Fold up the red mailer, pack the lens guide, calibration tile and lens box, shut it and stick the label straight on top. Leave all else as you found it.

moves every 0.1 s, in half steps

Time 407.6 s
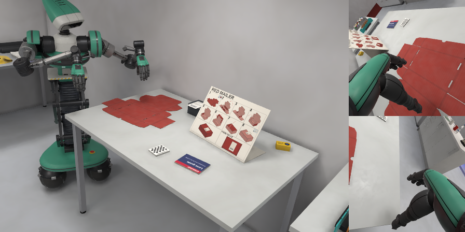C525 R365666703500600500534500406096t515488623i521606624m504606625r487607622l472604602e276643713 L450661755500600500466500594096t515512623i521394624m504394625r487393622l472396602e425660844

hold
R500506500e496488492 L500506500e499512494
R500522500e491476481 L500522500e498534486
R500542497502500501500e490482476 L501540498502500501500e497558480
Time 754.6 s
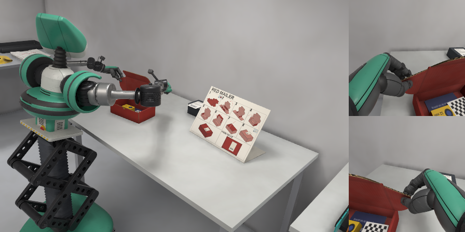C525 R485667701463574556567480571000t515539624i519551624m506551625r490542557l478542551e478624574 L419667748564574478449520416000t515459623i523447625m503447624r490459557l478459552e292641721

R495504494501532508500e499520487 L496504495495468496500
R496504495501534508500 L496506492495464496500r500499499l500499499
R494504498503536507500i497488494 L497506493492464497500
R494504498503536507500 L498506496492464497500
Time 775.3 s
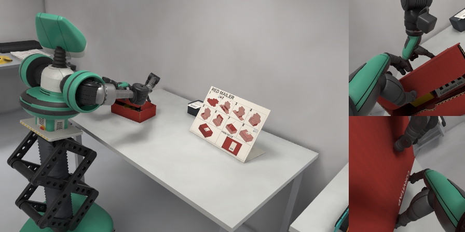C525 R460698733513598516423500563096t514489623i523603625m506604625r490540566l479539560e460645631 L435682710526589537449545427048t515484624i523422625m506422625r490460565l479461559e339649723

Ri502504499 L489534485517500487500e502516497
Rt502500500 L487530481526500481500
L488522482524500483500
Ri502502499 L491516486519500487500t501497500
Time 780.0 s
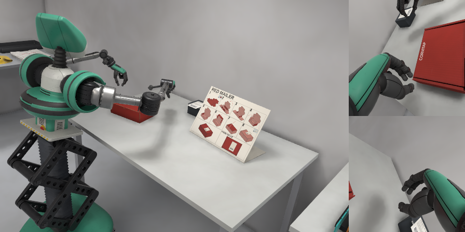C525 R502676718523586545491456590026t515526625i524567626m506567626r490540566l479539560e477643594 L419672741500600499400500494012t515467624i524440625m506440625r490460566l478461560e314642727

R548498485523530502500
R547498487523530502500
R545496488524530500500
R547498489524530500500
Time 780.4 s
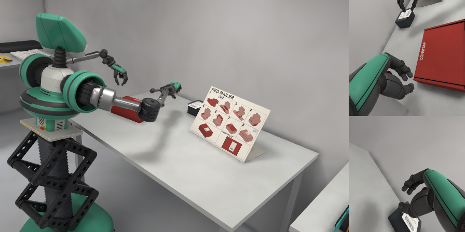C525 R511676716531580552508443582026t515526625i524567626m506567626r490540566l479539560e477649589 L419671741501600500400500494012t515467624i524440625m506440625r490460566l478461560e314642727

R548498488524530500500
R549498486524530500500
R549498486524530500500
R551498487523532502500
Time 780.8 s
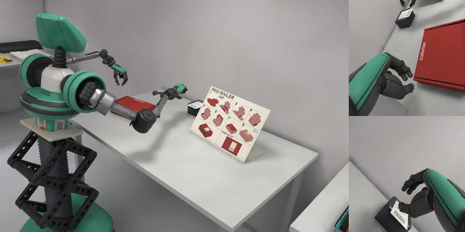C525 R522675713544569558525429566026t515526625i524567626m506567626r490540566l479539560e471664589 L419671741500600500400500494012t515467624i524440625m506440625r490460566l478461560e314642727

R551498487523532502500e453572528
R551498487524532500500e446568538
R548500488523532499500e442564547
R537502490517528500500e446548548
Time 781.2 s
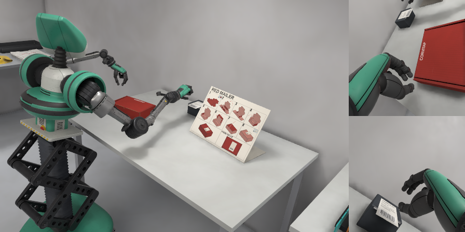C525 R532674711554561558537421548026t515526625i524567626m506567626r490540566l479539560e461677596 L419671741500600500400500494012t515467624i524440625m506440625r490460566l478461560e314642727

R526504491512520501500e458534538
R515500496507510500500
hold
hold
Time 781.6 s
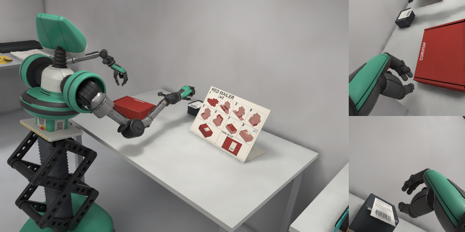C525 R536674710559557557541418540026t515526625i524567626m506567626r490540566l479539560e455682601 L419672741500600500400500494012t515467624i524440625m506440625r490460566l478461560e314642727

hold
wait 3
R497500500
hold
hold
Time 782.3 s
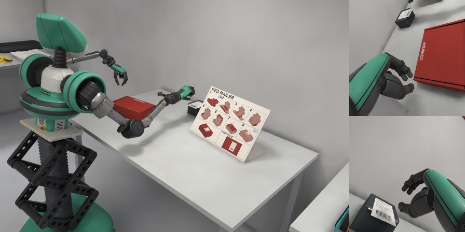C525 R535674710559557557541418540026t515526625i524567626m506567626r490540566l479539560e455682601 L419671741500600500400500494012t515467624i524440625m506440625r490460566l478461560e314642727

hold
R498514499
R498530496500502500500
R496550495
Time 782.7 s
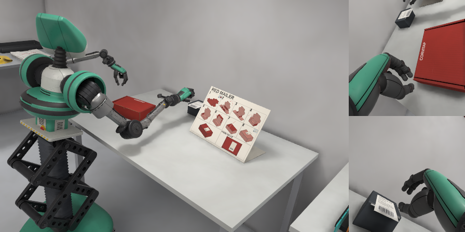C525 R535678709560557556541418540026t515526625i524567626m506567626r490540566l479539560e453683601 L419671741500600500400500494012t515467624i524440625m506440625r490460566l478461560e314642727

R497560493
R500562497
R506552502502502501500
R515536513
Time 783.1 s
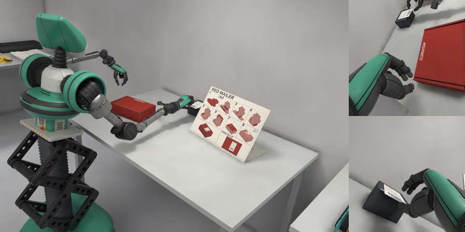C525 R536690709560558556542418539026t515526625i524567626m506567626r490540566l479539560e446688605 L419671741500600500400500494012t515467624i524440625m506440625r490460566l478461560e314642727

R522520521
R524510525
R524508522
R517506517
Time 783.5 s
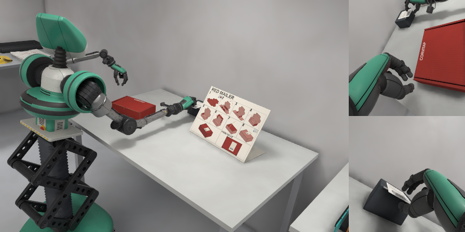C525 R540693714560557556542418539026t515526625i524567626m506567626r490540566l479539560e444684616 L419671741500600500400500494012t515467624i524440625m506440625r490460566l478461560e314642727

R511504513
R505502506497500500500
hold
R501498498500500500500
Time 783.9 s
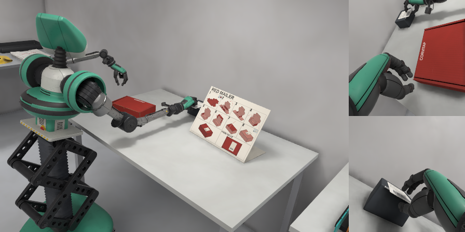C525 R542694715559558556542419540026t515526625i524567626m506567626r490540566l479539560e445682619 L419671741500600500400500494012t515467624i524440625m506440625r490460566l478461560e314642727

R500498500
hold
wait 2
Rt500507500i500494500m500494500
hold
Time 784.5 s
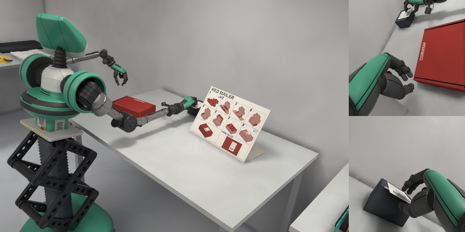C525 R542694715559558556542419540024t515527625i524566626m506566626r490540566l479539560e445682619 L419672741500600500400500494012t515467624i524440625m506440625r490460566l478461560e314642727

Ri500494500m500494500
Rt500506500i500494500m500494500
Rt500505500i500494500m500494500
Rt500506500i500493500m500494500
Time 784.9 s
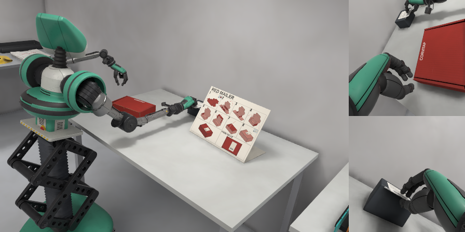C525 R542694715559558556542419540007t515536625i524558626m506558626r490540566l479539560e445682619 L419672741500600500400500494012t515467624i524440625m506440625r490460566l478461560e314642727

Rt500506499i500493499m500494499
Rt500506499m500494499
Rt500504498i499497498m500498498l500500499
Rt501508497i498495498m500497498r500500498l500500498
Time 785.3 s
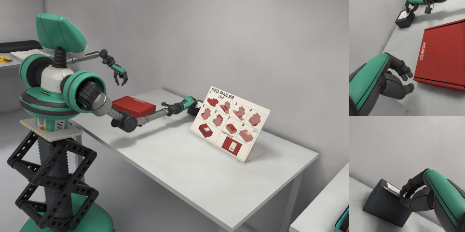C525 R542693715559558556542418540000t515539625i525554626m506554626r490540566l478539560e445682619 L419671741500600500400500494012t515467624i524440625m506440625r490460566l478461560e314642727

Rt501511496i498494498m499495497r500500497l501500497
Rr500500497
Rt501509497i498493497r500500497l501501497
R498500499m500494497r500500497
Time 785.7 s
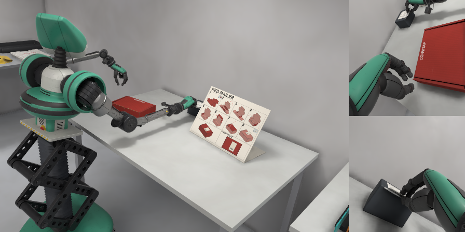C525 R542693715559558556542418540000t515541624i524554626m506554625r490540563l479539557e445682619 L419671741500600500400500494012t515467624i524440625m506440625r490460566l478461560e314642727

R498496499r500500497l500500498
R501486498r500500497l500500498
R500476497
R500466497i499494498r500501497l500501498
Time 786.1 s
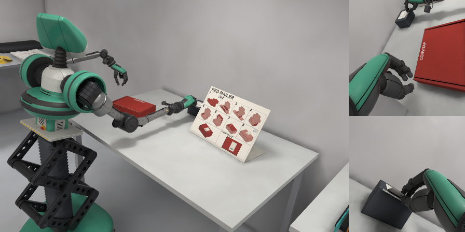C525 R542691716559558556542418540000t515541624i523553625m506553625r491540559l479540554e446682617 L419672742500600499400500494012t515467624i524440625m506440625r490460566l478461560e314642727

R498458499 L498498499
R500446500
R500436500r499501499l500501499
R500422500e548470468
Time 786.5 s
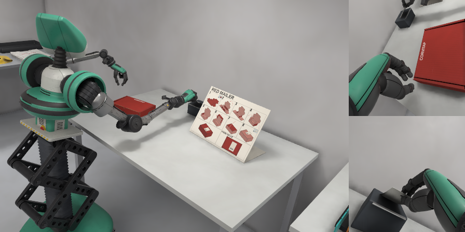C525 R542680715560558556542418540000t515541624i524552625m506553625r490541557l479541552e453679611 L419672741500600500400500494012t515467624i524440625m506440625r490460566l478461560e314642727

R497406500e551460470
R481412499500498500500t500509497m500496498r500501499l500500499e540470472
R452440498500496500500e518496468
R424472497500494500500e499520467
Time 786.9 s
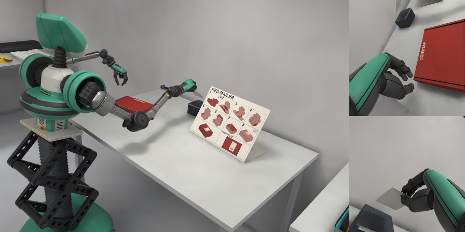C525 R537664715559558556542418540000t515541624i524552625m506553625r490542556l478542551e460674605 L419672741500600500400500494012t515467624i524440625m506440625r490460566l478461560e314642727

R404490497500494500500e485532467
R394500497500494500500
R392502496500494500500
R392502496500494500500
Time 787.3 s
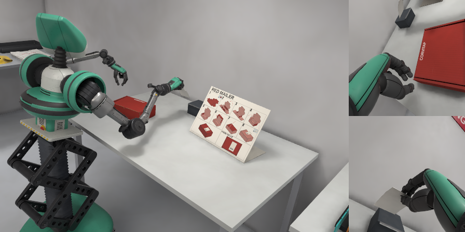C525 R516663715556558559540419542000t515541624i524552625m506553625r490542556l478541551e456682599 L419671742500600499400500494012t515467624i524440625m506440625r490460566l478461560e314642727

R392502496500494500500
R392504496500494500500
R392504496500492500500e471526486
R391502498500492500500e470524491
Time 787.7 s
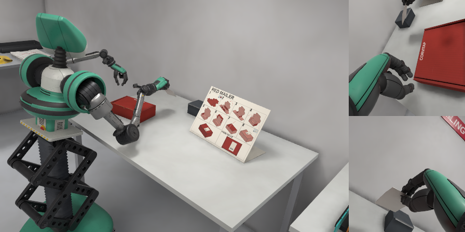C525 R493664715553558562538419544000t515541624i524552625m506553625r490542556l478541551e449688596 L419672742500600499400500494012t515467624i524440625m506440625r490460566l478461560e314642727

R392502496500494500500e465524494
R392504496500494500500e460526498
R391502498500494500500e458524500
R391502498500494500500e458522504
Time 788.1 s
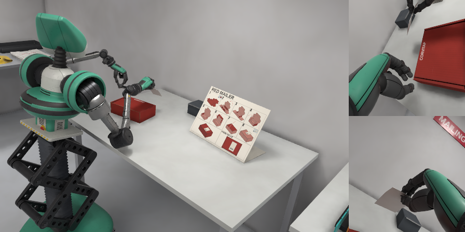C525 R470665714550558564536419546000t515541624i524552625m507553625r490542556l478541551e441694595 L419672741500600499400500494012t515467624i524440625m506440625r490460566l478461560e314642727

R392502496500494500500e457522506
R404504497500494500500e460518504
R425502498
R454500499500496500500
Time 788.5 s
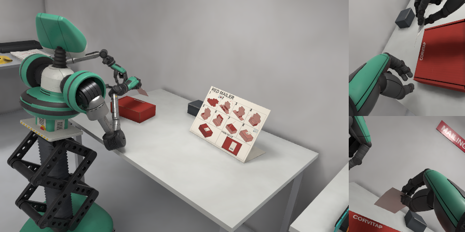C525 R450665714548558566534418547000t515541624i524552625m507553625r490542556l478541551e432697596 L419671742501600500400500494012t515467624i524440625m506440625r490460566l478461560e314642727

R478500499
hold
hold
hold
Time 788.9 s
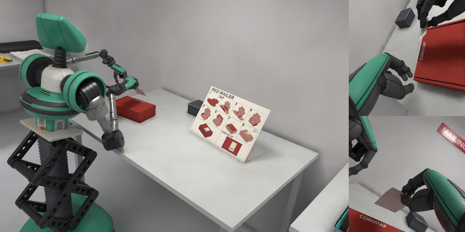C525 R447665714547558566534418547000t515541624i524552625m507553625r490542556l478541551e431698596 L419672742500600500400500494012t515467624i524440625m506440625r490460566l478461560e314642727

hold
hold
Re536486501
R500500500e570468501
Ri499496499r500501500e583456505
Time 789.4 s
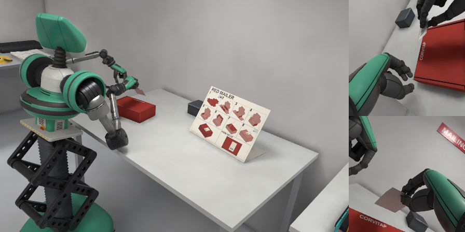C525 R447665714547558566534418547000t515541624i524552625m507553625r490542556l478541551e439695596 L419672741501600500400500494012t515467624i524440625m506440625r490460566l478461560e314642727

R500500500e579452507
Re573448508
Re567442509
Re561440512
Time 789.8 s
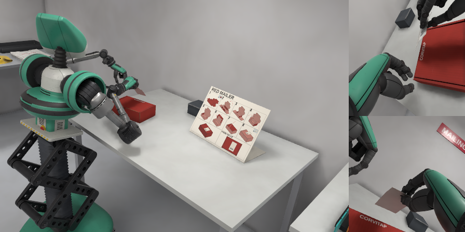C525 R447665714548558567534418547000t515541624i524552625m506553625r490543556l478541551e454684598 L419671742501600500400500494012t515467624i524440625m506440625r490460566l478461560e314642727

Re540458509
hold
hold
hold
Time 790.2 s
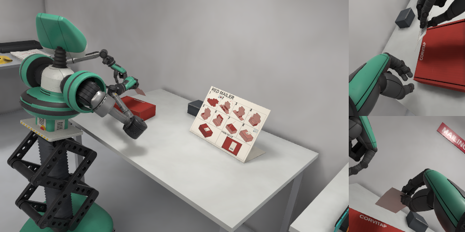C525 R447665714547558566534418547000t515541624i524552625m506553625r490543556l478541551e459678599 L419672742500600500400500494012t515467624i524440625m506440625r490460566l478461560e314642727

R498510496
R496524495
R496538492500502500500
R494544491
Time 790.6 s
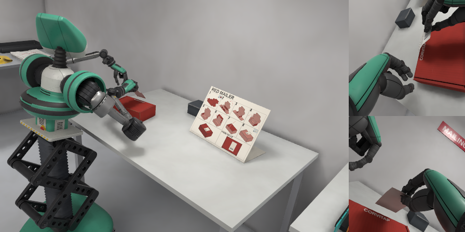C525 R446671713548558566534419547000t515541624i524552625m506553625r490543556l478541551e458680597 L419672742500600500400500494012t515467624i524440625m506440625r490460566l478461560e314642727

R493542490
R493536490e497506488
R491532486
R490530483
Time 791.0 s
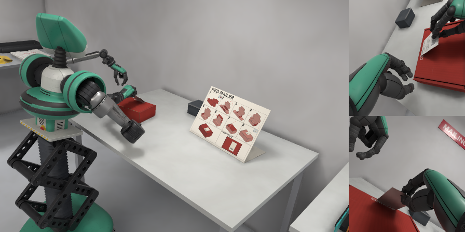C525 R445679710548558566534418547000t515541624i524552625m506553625r490543556l478541551e457682594 L419672742500600500400500494012t515467624i524440625m506440625r490460566l478461560e314642727

R487530483
R487530483
R491524489
R494518491
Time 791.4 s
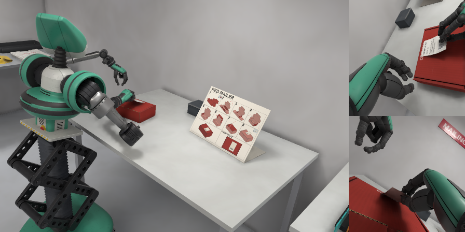C525 R442685707548558566534418547000t515541624i524552625m506553625r490543556l478541551e455684590 L419671741500600500400500494012t515467624i524440625m506440625r490460566l478461560e314642727

R496510495
R498504499
hold
hold
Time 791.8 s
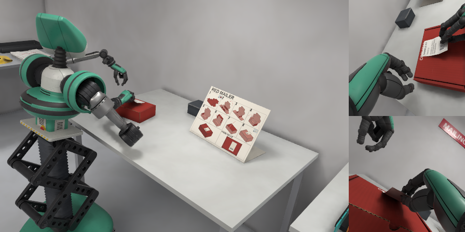C525 R442686707548558566534418547000t515541624i524552625m506553625r490543556l478541551e455684590 L419672742500600500400500494012t515467624i524440625m506440625r490460566l478461560e314642727

R498498496 L511504495502506501500
R496498495 L525510489502516501500
R496500492t499509497m499497499 L543518482500526500500
R496500492 L555524478500532500500
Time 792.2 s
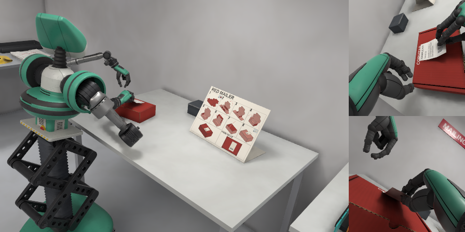C525 R441685706548558566534418547000t515541624i524552625m506553625r490543556l478541551e455685589 L424674739500600500400500505012t515467624i524440625m506440625r490460566l478461560e319643727

L563526474500536500500
L563526474500536500500e572506493
Ri499495498m500495498 L561526473501536498500e571504490
L559526473501532498500e569504486
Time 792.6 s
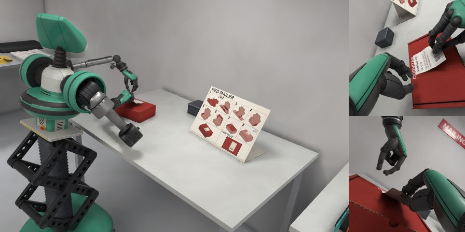C525 R441686705548558566534418547000t515541624i524552625m506553625r490543556l478541551e454685589 L439680733500600500406500534012t515467624i524440625m506440625r490460566l478461560e335645725

L553526471500524500500
L545526471500514500500
L538530471
L533530472
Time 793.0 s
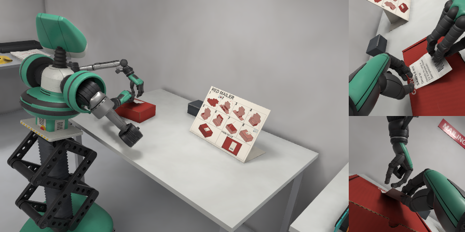C525 R441685705548558566534418547000t515541624i524552625m506553625r490543556l478541551e454685589 L448686727499600500409499542012t515467624i524440625m506440625r490460566l478461560e346647722

L526522474
L518514481
L509506491
hold
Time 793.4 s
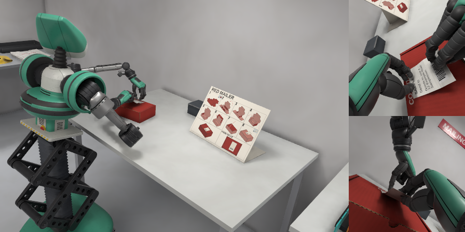C525 R441685705548558566534418547000t515541624i524552625m506553625r490543556l478541551e454685589 L451689724500600500409500542012t515467624i524440625m506440625r490460566l478461560e349648720

L500500500
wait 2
L500504500
L500508500
L500510500
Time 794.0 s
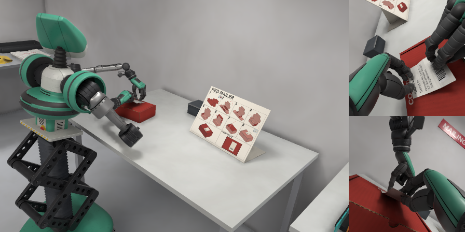C525 R441685705548558566534418547000t515541624i524552625m506553625r490543556l478541551e455685589 L451690724500600500409500542012t515467624i524440625m506440625r490460566l478461560e349649720

L500512500
L498512499
L498512499
L500500500
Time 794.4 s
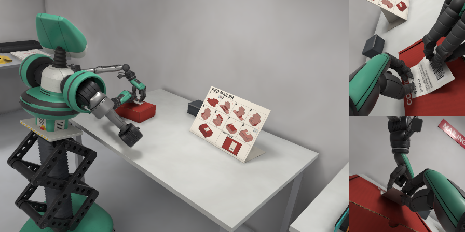C525 R441685705548558566534418547000t515541624i524552625m506553625r490543556l478541551e455685589 L451692724500600500409500542012t515467624i523440625m506440625r490460566l478461560e349650719

hold
hold
hold
hold
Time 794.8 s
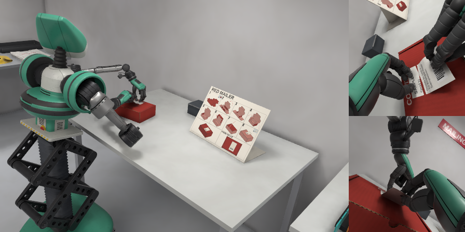C525 R441685705548558566534418547000t515541624i524552625m506553625r490543556l478541551e454685589 L451692724500600500409500542012t515467624i523440625m506440625r490460566l478461560e349649719

hold
hold
L497502500i501500500
L497504500
L500506500
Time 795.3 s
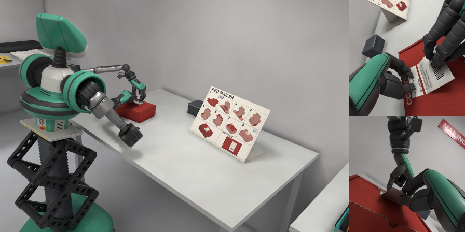C525 R441685705548558566534418547000t515541624i524552625m506553625r490543556l478541551e454685589 L451692724500600500409500542012t515466624i524440625m506440625r490460566l478461560e349650719

L500508500
Lt499500500
Li499499500
hold
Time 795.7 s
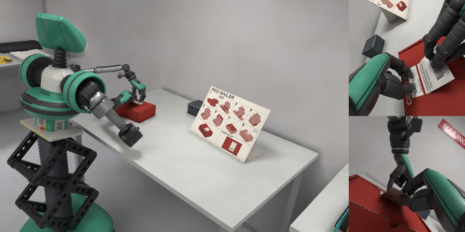C525 R441685705548558566534418547000t515541624i524552625m506553625r490543556l478541551e454685589 L451692724500600500409500542012t515466624i524440625m506440625r490460566l478461560e349650719

hold
R502498501
R502498504
R504498505
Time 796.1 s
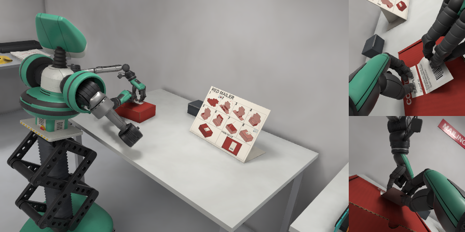C525 R441685706548558566534418547000t514541624i524552625m506553625r490543556l478541551e454685589 L451692724500600500409500542012t515466624i523440625m506440625r490460566l478461560e349650719

R504500505
R504502505
Lt499501501
Li501500500
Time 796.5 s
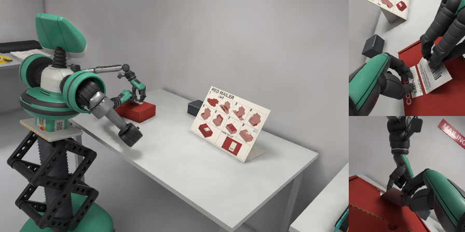C525 R441685706548558566534418547000t514541624i524552625m506553625r490543556l478541551e455685590 L451692724500600500409500542012t515466625i524439625m506440625r490460566l478461560e349650719

hold
L500508500
L496508495
L491508489t500502500
L487508483i499500500
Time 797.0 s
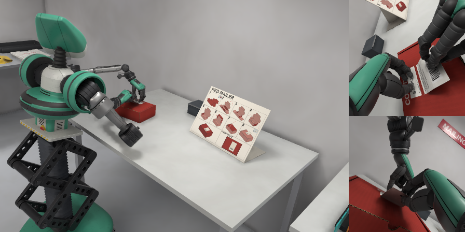C525 R442685706548558566534418547000t514541624i524552625m506553625r490543556l478541551e455685590 L450692723500600500409500542011t512465624i524440625m506440625r490460566l478461560e348650720

L488508482t503503500
R502502501 L488508482
L488508482t504502500
L488508482t503502501
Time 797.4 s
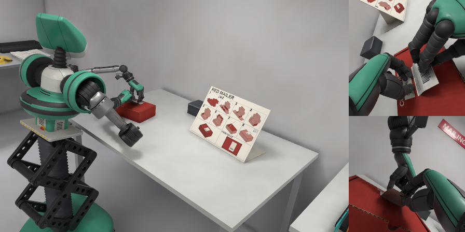C525 R442685706548558566534418547000t515541624i524552625m506553625r490543556l478541551e455685590 L448692719500600500409500542012t514467624i523440625m506440625r490460566l478461560e345651721

L487508483t503502501
L491508486t500498500i501501500m500501500r500500499l501500499
Lt500493498i500504499m500503499r500500497l501499498
Lt500491498i500505499m500504499l501500497
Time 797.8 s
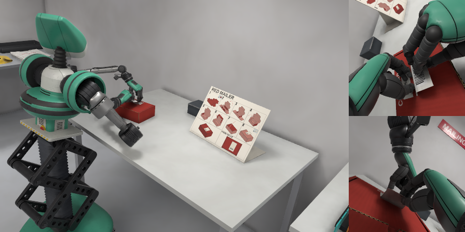C525 R441685706548558566534418546000t515541624i524552625m506553625r490543556l478541551e455685590 L447692718501600500409500541010t516465624i523439625m506441625r490460565l479461559e343651721

Lt500494498i500504499m500502499r500500497l501500497
Rt501510496i499496498 Lt499505501i501500500m500497501r500500502l500500502
R500504497 Lr500500502l500500502
R498502496 Li502499501
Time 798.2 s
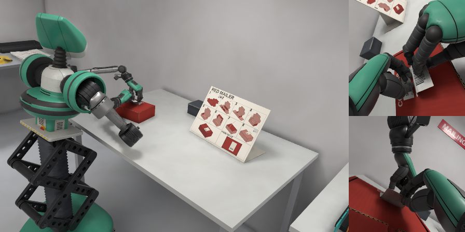C525 R441685706548558566534418546000t515541624i524552625m506553625r490543556l478541551e455685589 L447692717501600500409501541009t515464623i523440625m506441625r490460565l479461559e343652721

R496502495 L496508495r500500501l500500501
R496500492 Lt500502501m500498501
R494500491 Lt500502501
R496498492 Li501499500
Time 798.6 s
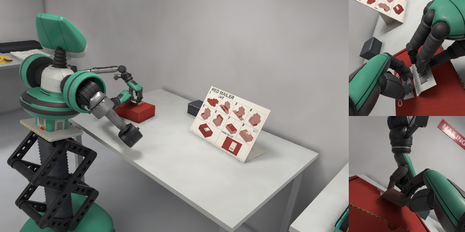C525 R440685705548558566534418547000t515541624i524552625m506552625r490543556l478541551e454685588 L447692717501600500409501541011t515466624i524440626m506440625r490460566l479461560e343652721

L498510496
Lm500498501
Li501499500
L497508498m501498501
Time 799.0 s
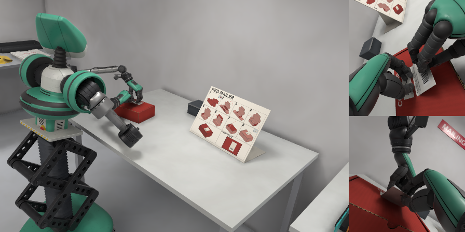C525 R440685704548558566534418547000t515541624i524552625m506553625r490543556l478541551e454685588 L447692717500600500409500541011t515466624i524440625m506440625r490460566l479461560e343652721

Lt500502501
L500512497i500499500
L498516496t500503501
L497518498
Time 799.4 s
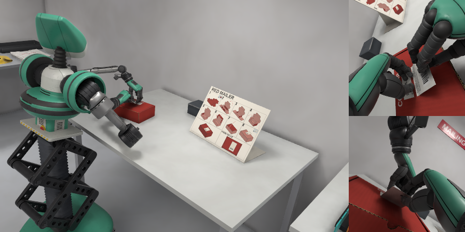C525 R440685704548558566534418547000t515541624i524552625m506553625r490543556l478541551e454685588 L446692717500600500409500541012t515466625i524439625m507440625r490460566l479461560e343652721

R500500500 L498520499
hold
Lm500498500
L498522499
